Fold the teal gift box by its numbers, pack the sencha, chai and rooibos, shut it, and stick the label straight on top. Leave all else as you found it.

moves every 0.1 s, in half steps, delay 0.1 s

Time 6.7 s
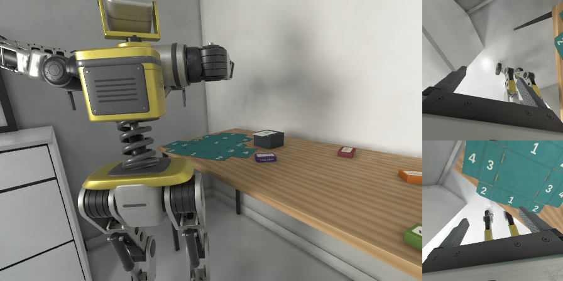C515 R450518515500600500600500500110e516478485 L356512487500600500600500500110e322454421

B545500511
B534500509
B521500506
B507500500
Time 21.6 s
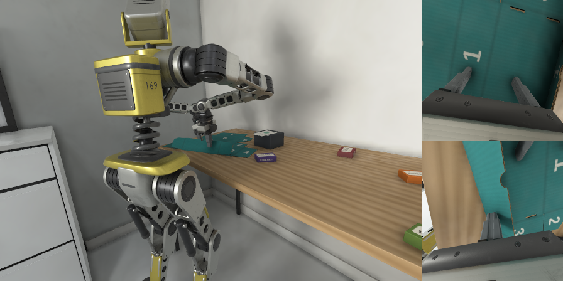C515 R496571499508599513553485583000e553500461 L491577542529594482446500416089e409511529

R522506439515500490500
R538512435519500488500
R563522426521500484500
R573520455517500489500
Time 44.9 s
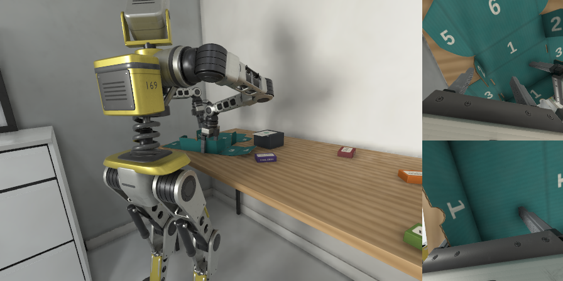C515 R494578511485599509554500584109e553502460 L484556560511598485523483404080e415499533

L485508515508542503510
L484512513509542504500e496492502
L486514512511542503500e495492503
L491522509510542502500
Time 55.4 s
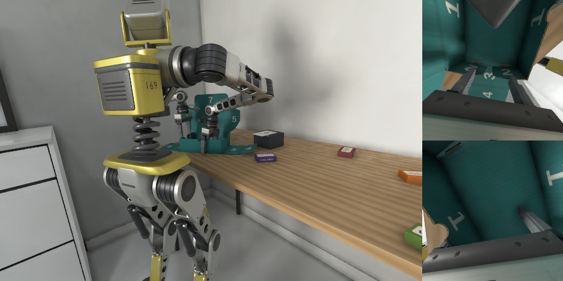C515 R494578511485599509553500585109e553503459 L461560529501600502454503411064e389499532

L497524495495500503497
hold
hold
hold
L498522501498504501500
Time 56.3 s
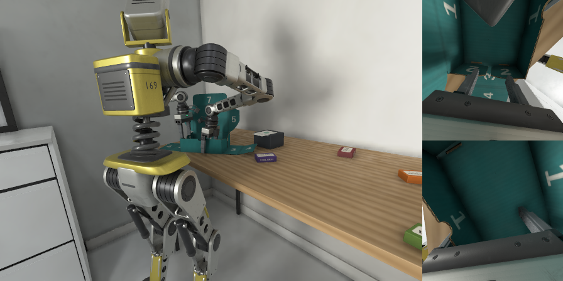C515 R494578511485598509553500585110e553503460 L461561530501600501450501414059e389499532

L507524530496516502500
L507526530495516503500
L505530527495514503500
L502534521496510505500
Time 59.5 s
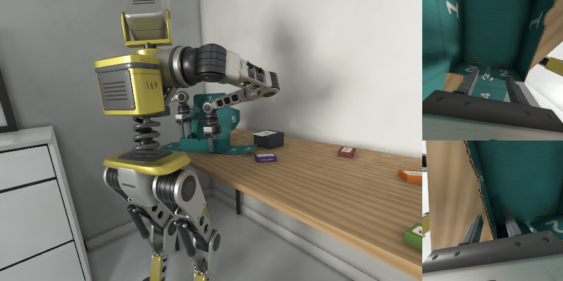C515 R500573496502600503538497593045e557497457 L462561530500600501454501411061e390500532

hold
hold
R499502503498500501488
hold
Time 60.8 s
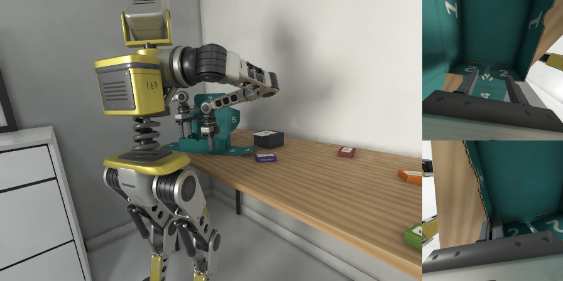C515 R497573493501600502545498589003e557497458 L462561529500600500447500415061e391500532

R486502491500508500500 L497518499500506500500
R490502494500506500500
R495502498 L497520499
R497502504502500499525 L497524499
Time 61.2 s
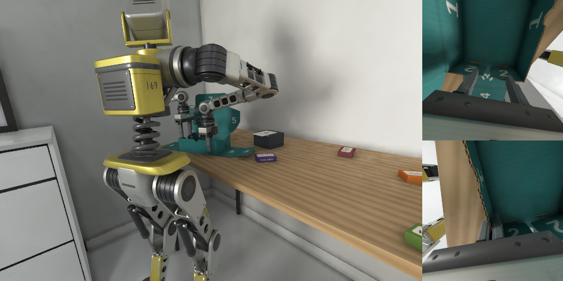C515 R495573491501600502550498587003e556498458 L462561529500600500444500417061e390500532

L497524499498500501500
R501502502 L496524497498500501500
hold
R500494500
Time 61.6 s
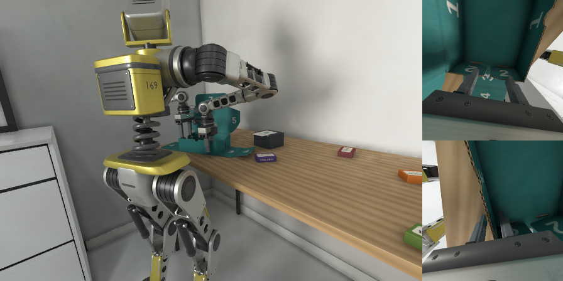C515 R495573491502600503549497587028e556498458 L462561530500600501444501417060e390500532

R501450502
R505406502498504501497
R529404496499522503500
R556424491497544504495e544454454
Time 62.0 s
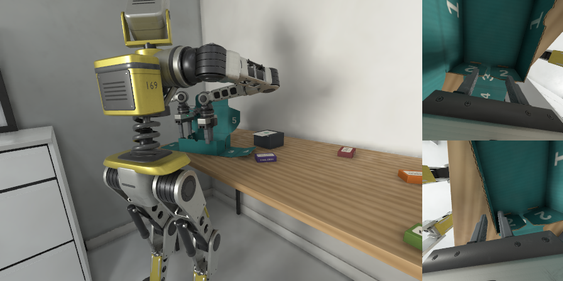C515 R496560491501600503552497585025e558493458 L462561530501600501443501418060e390500532

R582456489498562505500e552468430
R596484486498574505494
R603498485497580506500
R603504485497582506496
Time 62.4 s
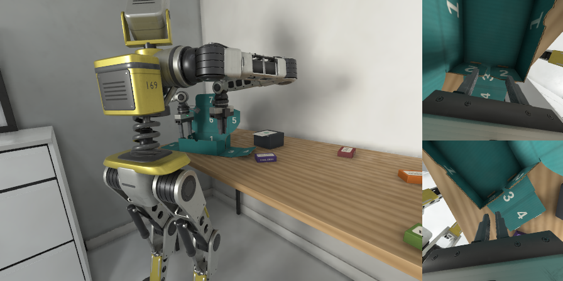C515 R515551487498600502587501550013e569486443 L462561530501600501443501417060e390500532

R604514487498580505500
R603526485498580505500
R603536485498580505500
R599542487499576507491e508500437
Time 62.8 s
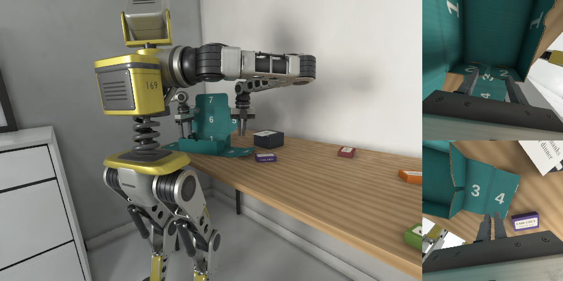C515 R537555484494600503599506490009e575487423 L462561530501600501443501418060e390500532

R579558488500558509500
R556566491501536511500
R530550493502518508500
R512524498502508504500
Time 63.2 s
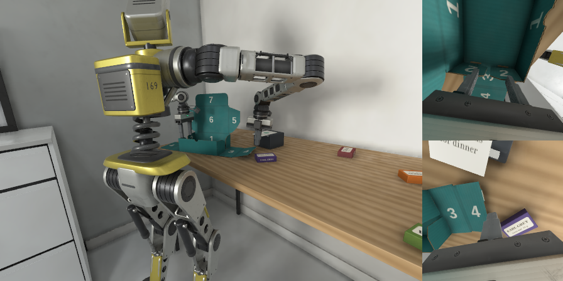C515 R553568481488599506587513453000e576489412 L462561530500600501443501418060e390500532

hold
R501502502
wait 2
R496528502504500507500 L495522496
R491552505507500514500 L495522494
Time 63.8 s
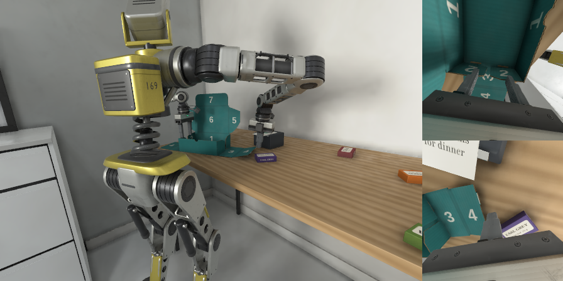C515 R554569481488599507586514451000e576490411 L462561530500600501443501418060e390500532

R481544510512500523500
R471520518519500533500
R471496518522500538500
R474478516523500540500
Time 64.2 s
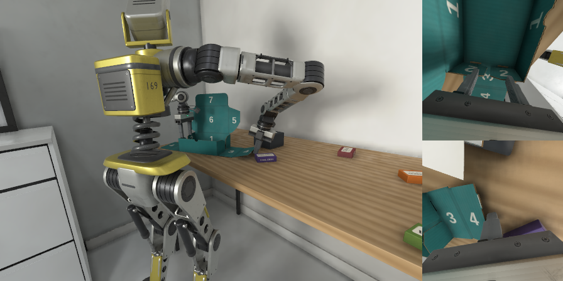C515 R550577483471594516582533454000e575495409 L462561530501600501443501418060e390500532

R468472521520500535500
R459476526515500524500
R458472527510500506500
R458464527509500491500
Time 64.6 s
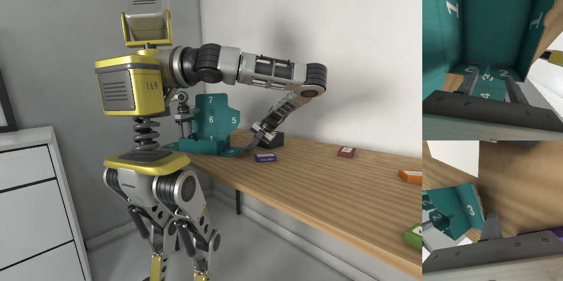C515 R544572487449581529571559460000e575496406 L462561529500600501443501418060e390500532

R455452530508500480500
R451444535509502475500e505474522
R441444542513502473500
R444454543510504472500
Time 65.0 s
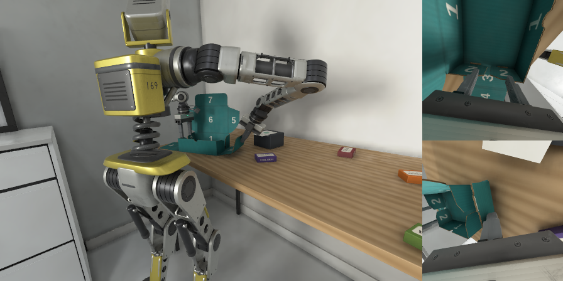C515 R534562492460585534577551463000e575493408 L462561529500600501443501418060e390500532

R445468542508504473500
R449482540508504473515
R460496536509506479500
R475508529510504484540
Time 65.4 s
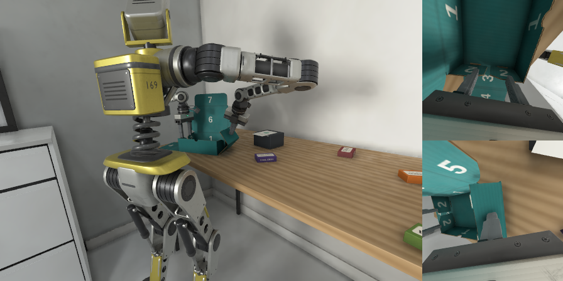C515 R522554501479589541586537464000e575492421 L462561529500600500444501417060e390500532

R484520522510502488535
R490526519510502493530
R490530516510502493500
R490530514511500492491
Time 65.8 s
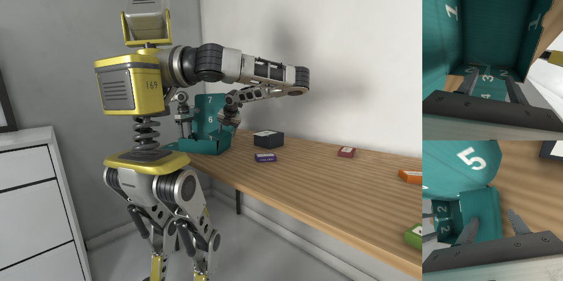C515 R517557506488587548588532465071e573496427 L462561529501600500444501417060e390500532

R489530510508504485500
R492530506501510477476
R491536505495514473500e470526559
R499550498487518471495
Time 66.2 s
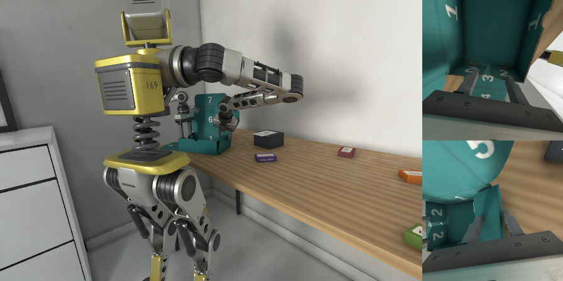C515 R514562508498584555590525464042e569502433 L462561529501600500443501418059e390500532

R502560495482518471500
R503550496484516474500
R504526495489510483500
R510510493495504494483
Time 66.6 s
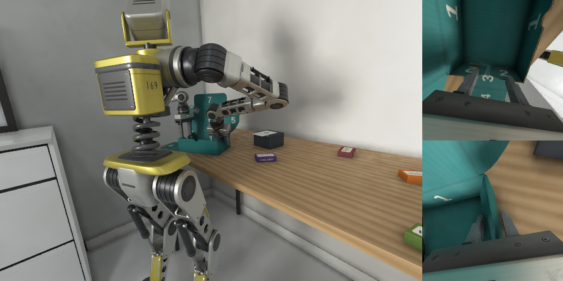C515 R513571508522586546588504452037e561509445 L462561529500600500444500417060e390500532

R516502492
R517498493499500498490
R516498496498500496490
R511498499499500498493
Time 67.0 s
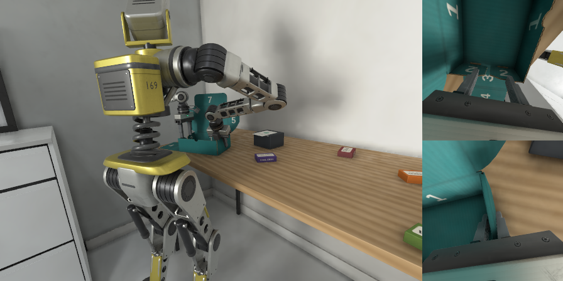C515 R515572507524586544587501451015e561509445 L462561529501600500443501418060e390500532

R511500499499502498493
R509498500499502498495
R507498501499502498495
hold
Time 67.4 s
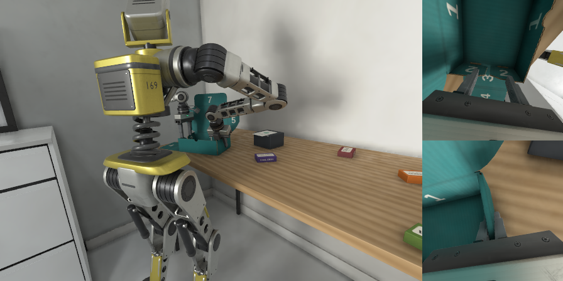C515 R515572506524587544587500451009e561509445 L462561529501600500443500418060e390500532

hold
hold
hold
hold
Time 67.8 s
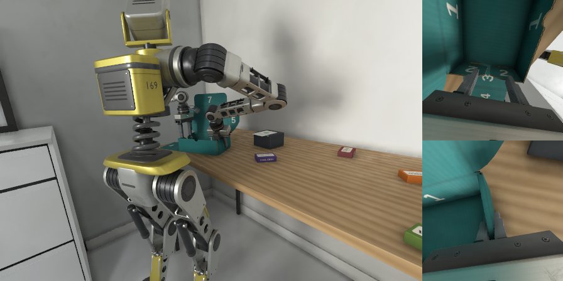C515 R515572506525587543587499451008e561509445 L462561529501600500443500418060e390500532

hold
hold
R506506503501500502509
R505516504
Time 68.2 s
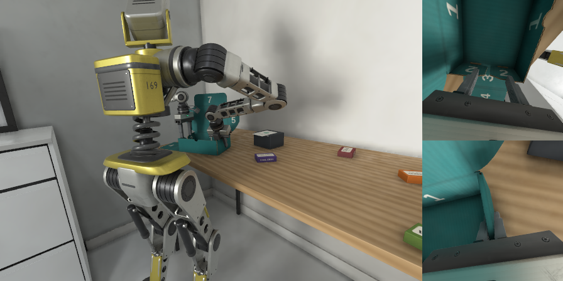C515 R515573506525587543587499451008e561509445 L462561529501600500443500418060e390500532

R505522504500500500509
R504532503
R504534503e495508503
R504540503
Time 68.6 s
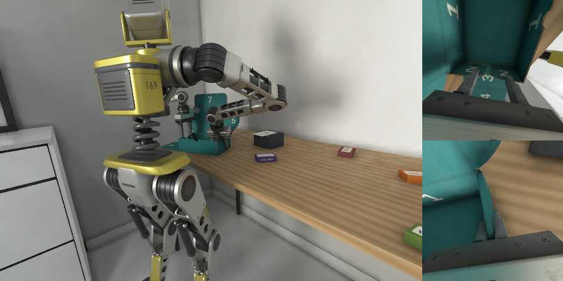C515 R515574506525586544587500451009e561510445 L462561529501600500443501418060e390500532

R504540503
R505542504
R505542504
R502504504500500500500 L502504504500500500500
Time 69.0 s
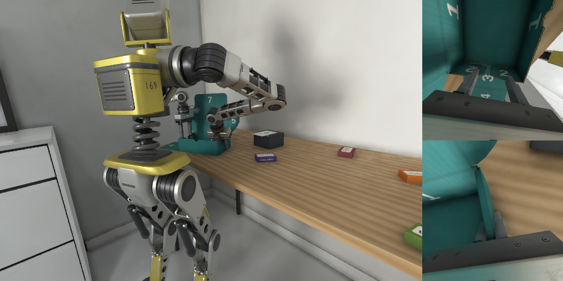C515 R515576506524588542587500451010e560510445 L462561529501600501444501417060e390500532

hold
hold
hold
hold
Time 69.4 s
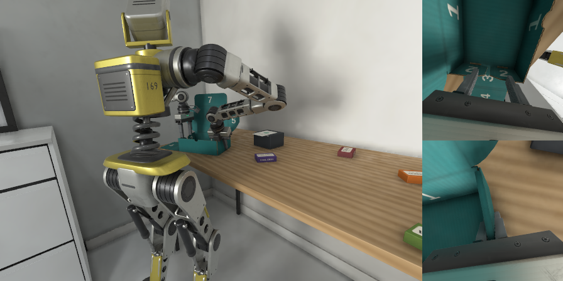C515 R515575506523588541587500451010e561510445 L463561529501600501444501417061e390500532

R504516503505500497500 L492464506498486501495
R505524504507500496500 L484430513498468501484
R505526502 L476446519500448500500
L468484526500430500489
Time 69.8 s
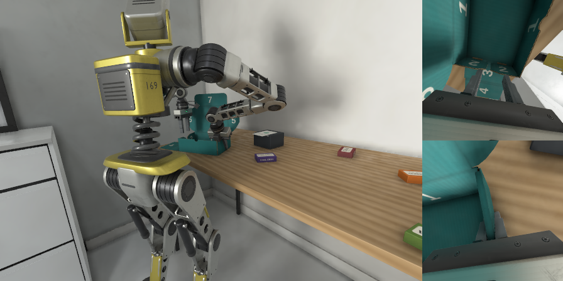C515 R515575507524587542587500451010e560510445 L461553531501600500454500411045e388497533

L465502527498422501500
L465504527498420501488
L465504527499420503500e466494491
L463506528499420503489
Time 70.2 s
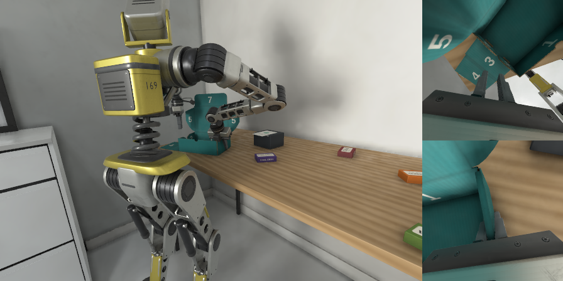C515 R515575507524587542587500451010e560510445 L453550536501600500509500400022e381496531

L465506527500420500500
L463508528500420500489
L453510536500422500500
L438520541498430501500
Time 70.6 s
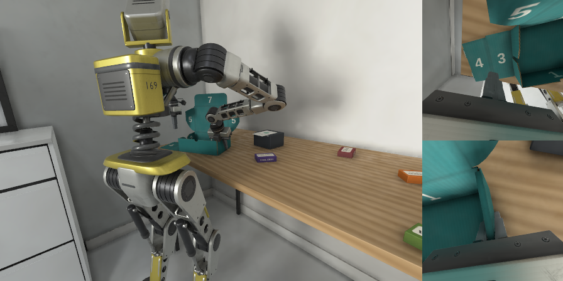C515 R515575507524587542587500451010e560510445 L445551542500600500565500424000e374496528

L427536545500456504500
L423554547504482507500
L440572536509496513500
L462582522511500521500e510516502
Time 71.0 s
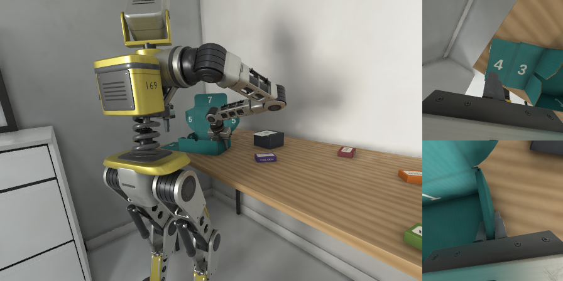C515 R515575507524587542587500451010e560510445 L429559551498600501587502451000e365496523

L482560514509502518500
L495528507
L499510503501500502500
L501502502501500502500
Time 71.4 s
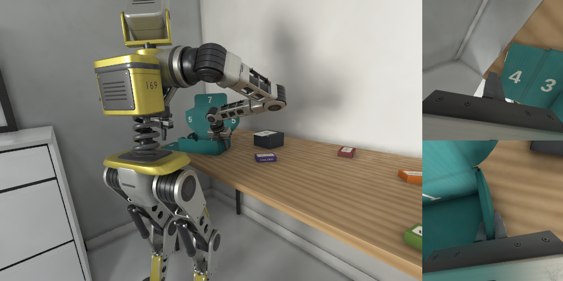C515 R515575507524587542587500451010e560510445 L423571554487599507586515451000e366499523

hold
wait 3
L503502501
hold
L503502501
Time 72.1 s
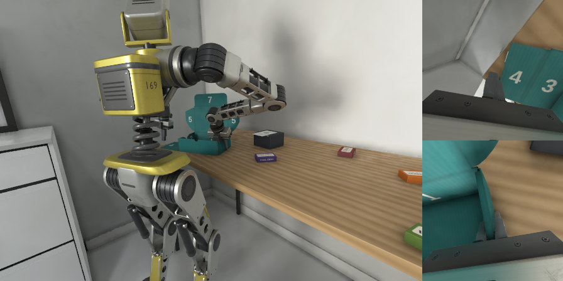C515 R515575507524587542587500451010e560510445 L423571554486599508586516451000e367499524

hold
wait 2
L501518502
L501534502
L503534501500498500500
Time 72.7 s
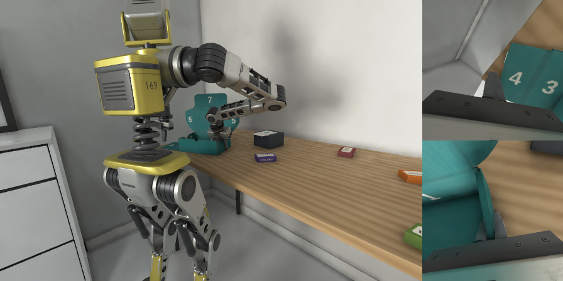C515 R515575507524587542587500451010e560510445 L424574554486599507586516451000e367499524

L503526501
L506518499
L510510497
L513504495
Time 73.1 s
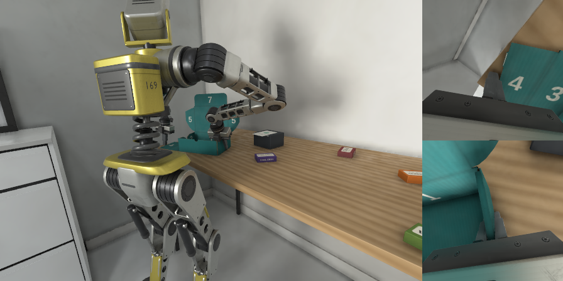C515 R515575507524587542587500451010e560510445 L424578554486599508586516452000e368502524

L518504491
L518504491
L514502493
L514496493
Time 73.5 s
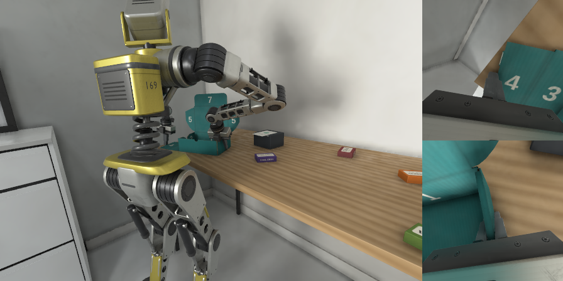C515 R515575507524587542587500451010e560510445 L426578553485599508586517453000e370503524

L514488493
L515476494
L519470493
L528462488494502492500
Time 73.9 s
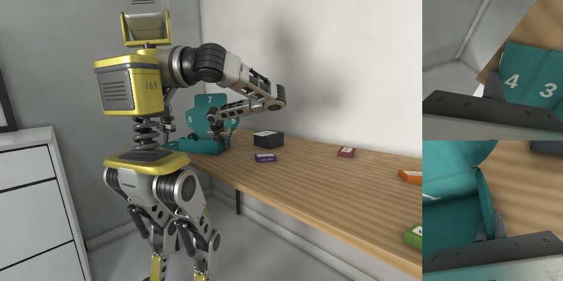C515 R515575507524587542587500451010e561510445 L426575552484598509586518453000e370502524

L534458482492502489500
L543456478492500484500
L543464478490500481500
L504490500488502477500
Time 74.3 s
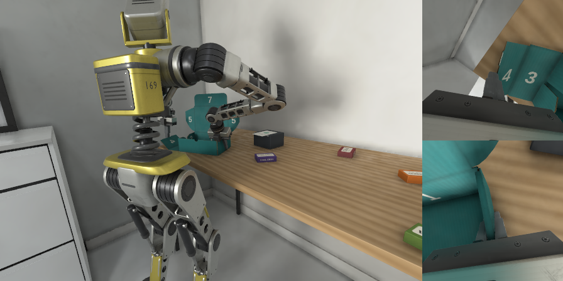C515 R515575507524587542587500451010e560510445 L431565550492600505587510452000e369499525

L459522526486500478500
L450558530482500471500
L473576517481500463500
L503558501480498461500
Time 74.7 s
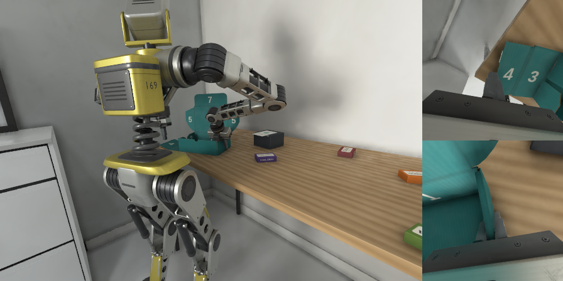C515 R515575507524587542587500451010e561510445 L425572553512599493586486452000e361498520

R505526502 L524524490481500463500
L531496486478500462500
L529478487477500460500e492500493
L538474482481500465500
